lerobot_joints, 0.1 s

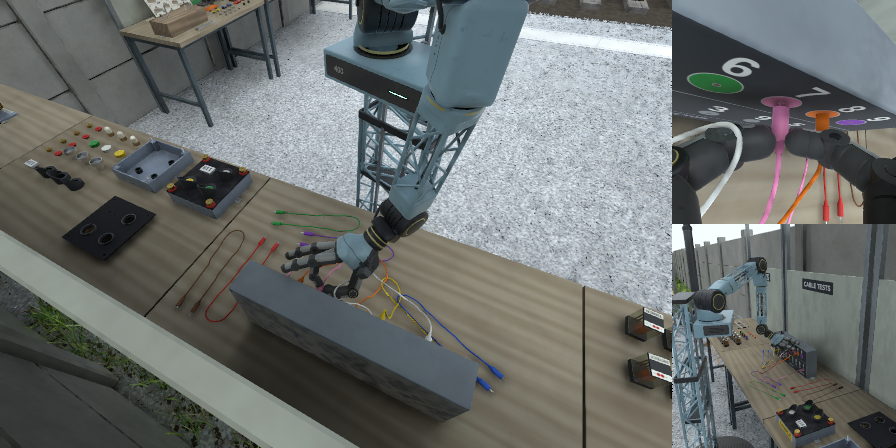R joints -52 64 -4 123 63 -52 49, 572 258 160, 75 -27 -61, 25 -74 63, 6, tips 0 -18 158, 30 105 171, 0 11 161, -30 106 170. Torso joints 822. Camera 779 549 855, -43 -46 -78, -70 71 -3
{"j1.pos": -51.8, "j2.pos": 64.3, "j3.pos": -4.3, "j4.pos": 123.4, "j5.pos": 62.6, "j6.pos": -52.2, "j7.pos": 48.6, "grip.pos": 4, "thumb_x.pos": 0.0, "thumb_y.pos": -18.5, "thumb_z.pos": 158.3, "index_x.pos": 30.3, "index_y.pos": 105.5, "index_z.pos": 171.2, "middle_x.pos": 0.0, "middle_y.pos": 10.7, "middle_z.pos": 160.8, "ring_x.pos": -30.3, "ring_y.pos": 106.2, "ring_z.pos": 170.5, "t1.pos": 822.3}

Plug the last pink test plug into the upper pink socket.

{"j1.pos": -51.7, "j2.pos": 64.4, "j3.pos": -4.4, "j4.pos": 123.1, "j5.pos": 62.6, "j6.pos": -52.2, "j7.pos": 48.5, "grip.pos": 9, "thumb_x.pos": 0.0, "thumb_y.pos": -19.2, "thumb_z.pos": 157.7, "index_x.pos": 30.3, "index_y.pos": 123.7, "index_z.pos": 158.0, "middle_x.pos": 0.0, "middle_y.pos": 18.3, "middle_z.pos": 159.8, "ring_x.pos": -30.3, "ring_y.pos": 123.2, "ring_z.pos": 158.1, "t1.pos": 822.3}
